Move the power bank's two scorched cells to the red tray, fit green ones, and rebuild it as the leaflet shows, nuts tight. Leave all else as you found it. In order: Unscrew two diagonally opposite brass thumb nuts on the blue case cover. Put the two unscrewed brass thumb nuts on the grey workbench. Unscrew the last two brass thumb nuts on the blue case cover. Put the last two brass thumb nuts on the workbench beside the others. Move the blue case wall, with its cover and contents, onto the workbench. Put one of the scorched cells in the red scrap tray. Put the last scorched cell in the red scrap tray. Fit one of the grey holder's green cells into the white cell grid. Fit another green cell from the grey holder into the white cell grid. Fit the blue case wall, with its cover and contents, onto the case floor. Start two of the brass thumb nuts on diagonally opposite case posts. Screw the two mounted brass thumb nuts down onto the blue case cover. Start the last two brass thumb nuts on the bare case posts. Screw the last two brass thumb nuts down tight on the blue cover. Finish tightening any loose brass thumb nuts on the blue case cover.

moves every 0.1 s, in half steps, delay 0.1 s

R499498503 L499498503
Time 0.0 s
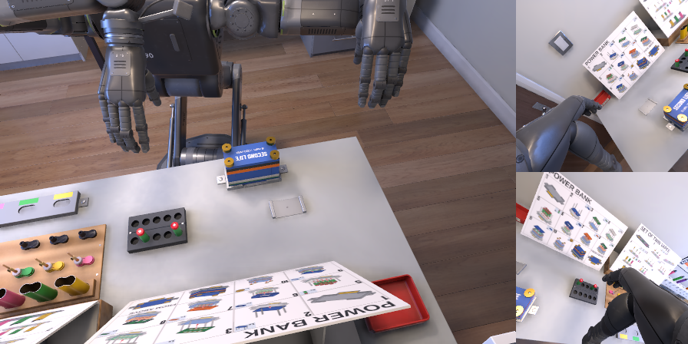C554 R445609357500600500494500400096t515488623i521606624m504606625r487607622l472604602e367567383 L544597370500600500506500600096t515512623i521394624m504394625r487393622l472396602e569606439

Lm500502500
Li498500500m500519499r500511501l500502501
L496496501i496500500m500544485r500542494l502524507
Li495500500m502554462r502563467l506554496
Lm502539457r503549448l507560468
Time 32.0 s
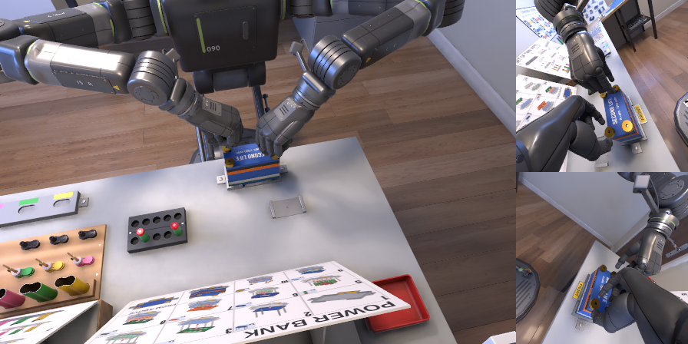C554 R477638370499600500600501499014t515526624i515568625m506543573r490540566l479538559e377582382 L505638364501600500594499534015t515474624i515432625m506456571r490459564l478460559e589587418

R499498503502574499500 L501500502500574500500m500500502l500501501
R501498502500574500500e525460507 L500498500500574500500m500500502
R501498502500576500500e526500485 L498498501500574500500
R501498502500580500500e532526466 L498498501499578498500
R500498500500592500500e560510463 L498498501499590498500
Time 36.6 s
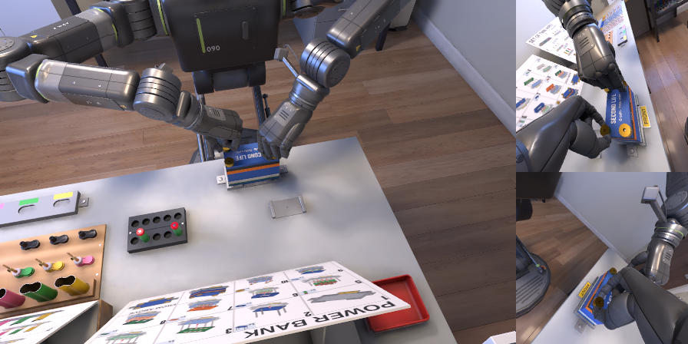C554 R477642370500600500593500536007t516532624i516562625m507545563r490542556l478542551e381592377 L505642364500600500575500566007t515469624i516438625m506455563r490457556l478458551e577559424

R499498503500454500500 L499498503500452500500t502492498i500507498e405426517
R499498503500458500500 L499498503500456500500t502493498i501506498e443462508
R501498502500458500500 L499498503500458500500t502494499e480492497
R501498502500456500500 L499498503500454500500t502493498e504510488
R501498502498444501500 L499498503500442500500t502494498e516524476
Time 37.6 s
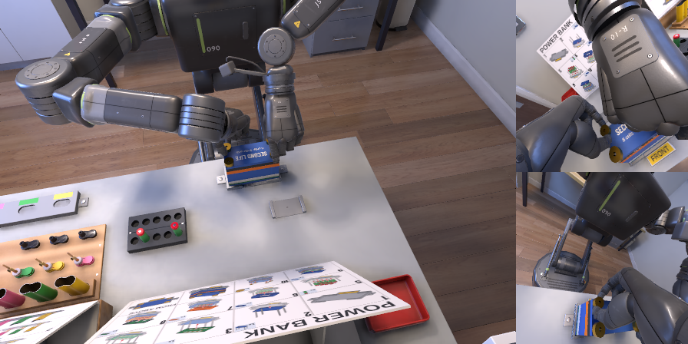C554 R477642370500600500519499598007t516532624i516562625m507545563r490542556l478542551e404598368 L505642365500600499485501599007t516469624i516438625m506455563r490457556l478458551e561551419

R499498503498480501500 L498498501500478500500t502485495
Lt502490497i501508497
R498498501 L501498502500500500500t502494499i501505499
hold
Rt502511497i501489497 Lt501496499i500503499
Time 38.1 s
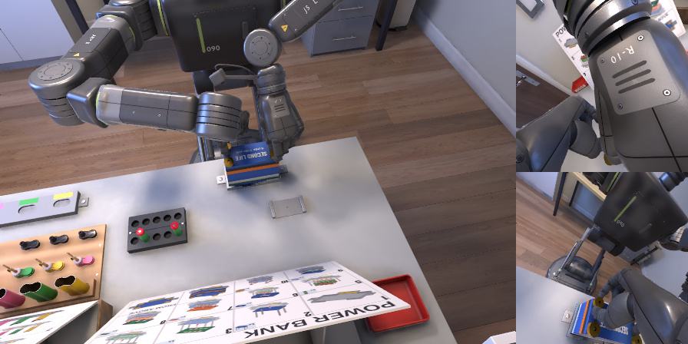C554 R477642370500600500501500600007t516532624i516562625m507545563r490542556l478542551e409598368 L505642364500600499466501594007t516469624i515438625m506455563r490457556l478458551e559553415

R498496501t500502499i500497499 L499496503t500499499i500501499
R499492503500502500500t500499500i500501500 L499492503500502500500t499500500i500500499
R501486502500506500500t500498500i500501500 L498486501500506500500t500501500i500499500
R501482502500520500500t500498500i500501500 L499482503500520500500t500502500i500498500
R499482503500544500500t500498500i500502500e460490507 L501482502500544500500t500502500i500498500
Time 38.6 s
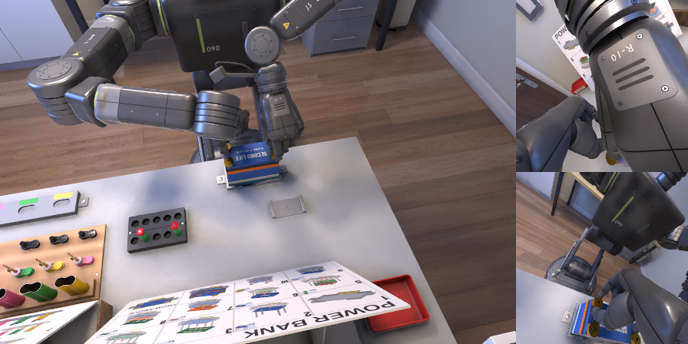C554 R477641370500600500504500600010t516530624i516564626m507545563r490542556l478542551e408597368 L505641364500600500470500595010t515470624i515436625m506455563r490457556l478458551e560553416

R499484503499568498500t500497500i500503500m500499502r500499501l500499501e442484512 L501484502500568500500t500503500i500497500m500501503r500501502l500501502
R500488500499582498500t500497500m500499505r501497503l500500503e428488518 L501488502500582500500m500501506r500501504l500501503
R501492502500586500500m500500506r500499506l501498505e425488524 L499492503500588500500m500500506r500503505l501503504
R499496503500584500500i499501500m500500506r500499505l501499503e431488526 L499496503500584500500m500500505r500501506l501501505
R498496501499578498500m500500503l501498504 L500496500498578501500t500501500m500500502e555554508
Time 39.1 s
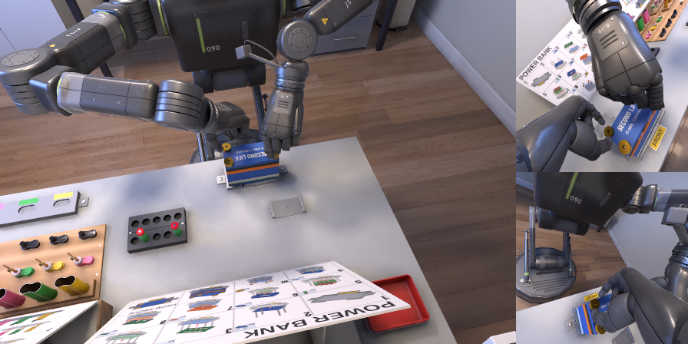C554 R477638370499600500564501577015t515526624i516567626m507545568r490540561l478540555e394594371 L505638365501600500535500594014t515473624i515433625m506456569r490460561l479461555e576559423

R498498501499574498500m500500502r500500502 L500500500498574501500m500500502r500500504l500500503e560588493
R499500503499574498500m500500502r500500502l500499503 L500500500500574500500m500500502r500500502e556616479
R501498502500576500500r500500502 L503498501500576500500r500500502l500500502e543622472
R499496503500580500500m499500502r500500502e468450532 L501498502500580500500m500500502r500500501e520624464
R499496503499578498500r500500502e479436534 L501498504500580500500m500500502e500598463
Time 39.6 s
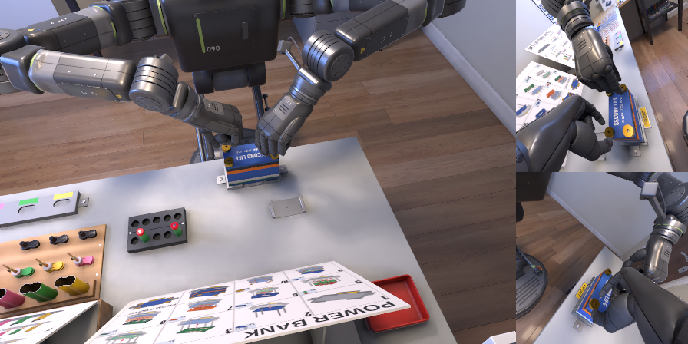C554 R477638370499600500598501517015t515526624i515568626m507544572r490540565l478539559e379588379 L505638364500600500586500551015t515474624i515433625m507456572r490459566l478461559e589582421

R499498503499576498500m500500502 L499500503500578500500
R499498503502576499500 L498498501500578500500m500500502
R500498504502576499500 L498498501500578500500
R501498502500578500500m500499501e525472498 L500498500500578500500
R501498502498578501500e532506478 L501498502500578500500
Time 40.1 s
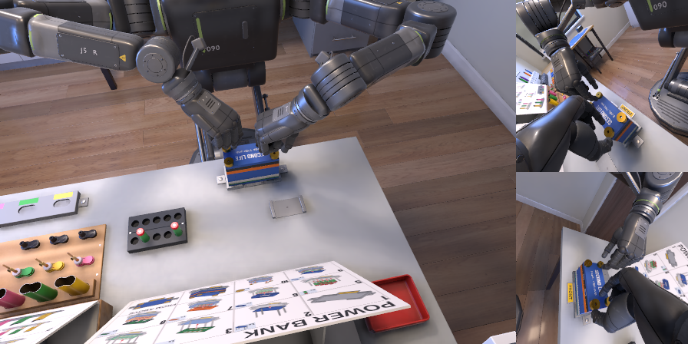C554 R477638370500600500587500451015t515526624i515568626m507544574r490540566l478539559e378572386 L505638365500600500598500482015t515474624i515433625m507457574r490460566l478461560e584598410

R501498502500584500500e545526462 L499500503500582500500
R501498502500598500500 L498500501499596498500
R501496502500610500500 L498498501497608499500e412494447
R501496502498616501500 L499498503499614498500e409470455
R501498502498610501500e621456495 L501498504499610498500e413440466
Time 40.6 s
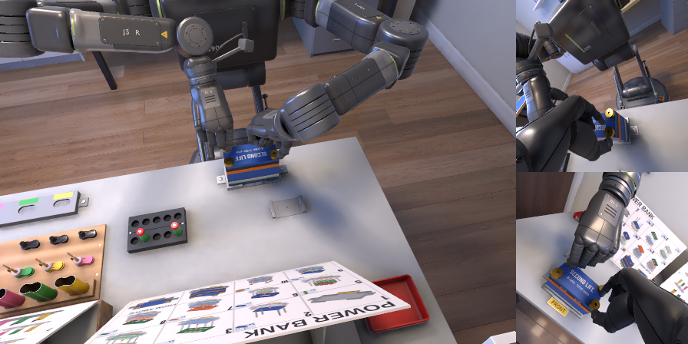C554 R477638370501600501519500402014t515526624i515568626m506543574r490540566l478539559e394571379 L505638364499600500551500414015t515474624i515433625m507456574r490460566l478461560e568601398

R501502502501594502500 L501500502499594498500e428434482
R499504503501574502500 L500504500499572498500e448448493
R500514504501548502500 L500512500499546498500
R499518503501528502500 L500516500499528498500
R501514502501514502500 L501514502500514500500
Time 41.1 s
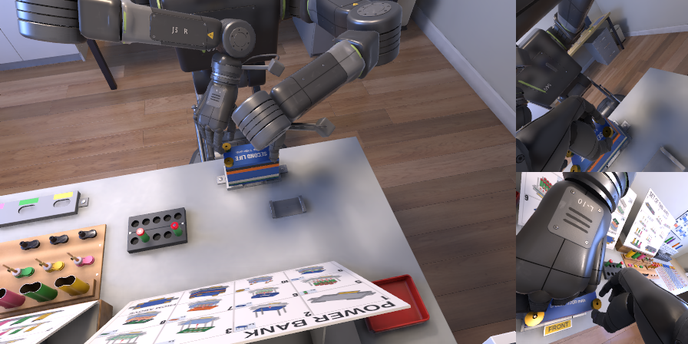C554 R477640370500600500454500411014t515526624i515568626m506543574r490540566l478539559e416565378 L505640364500600500487500401015t515474624i515433625m507456574r490460566l478461560e552589393

R501510502500506500500 L499510503500506500500
L499504503
hold
hold
R501498502500498500500t500501500i500497499 L501498502497498499500t500499500
R500498500500496500500t499504500i500494500 L501498504497494499500t500496500i500503500
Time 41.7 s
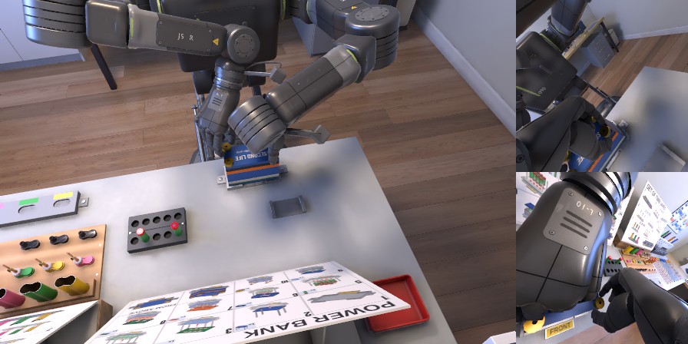C554 R477642370500600500450500413014t515526624i515568626m506543574r490540566l478539559e418566377 L505642364500600500482500402015t515474624i515433625m507456574r490460566l478461560e551590392

R499498503500494500500t500504500 L501498504500492500500
R499498503500492500500t500504500i500495500 L501498502500492500500t500496500i500503500
R499498503500488500500t500501500i500497499 L499498503500490500500t500501500i500504500
R499498503500484500500t500506498i501492497m500500499r500500499 L499498503500486500500e505498502
R499498503500472500500t501513496i503486495m500500497r500500497l501501498e477498503 L499498503500472500500i500504500
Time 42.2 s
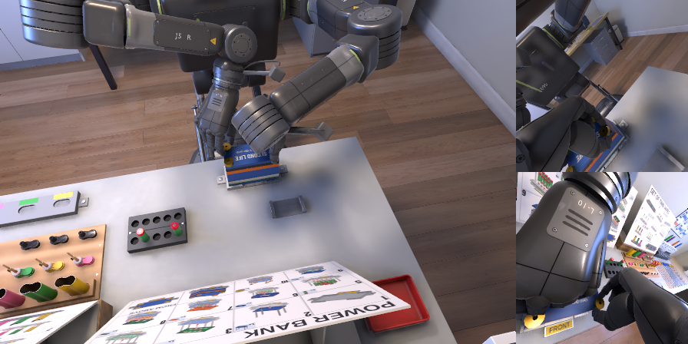C554 R477642370500600500456500410009t515529624i515563626m506543574r490540566l478539559e417566377 L505642365500600500489500401010t515471624i516436625m507456574r490460566l478461560e552591393

R501498502500458500500t501516495i503483494 L501498502500458500500t500496499i500502499m500500499
R501496502500444500500m500500497r500500497l501501497 L501498502501442502500t501491498i501507498m500500497r500500498l501500498e535502512
R501496502500432500500t500512497i501486496m500500497r500500497 L498498501499432503500t501488498i501510497r500500497
R499496503499428498500t500507498i501492498m500500497r500500497l500500498e423516507 L498496501498428501500t501493499i501507498m500500497r500500497l501500497
R499498503499426498500t500506498i501494498m500500497r500500497l500500498 L499498503500426500500t501495499i501506498m500500497r500500497e554498526
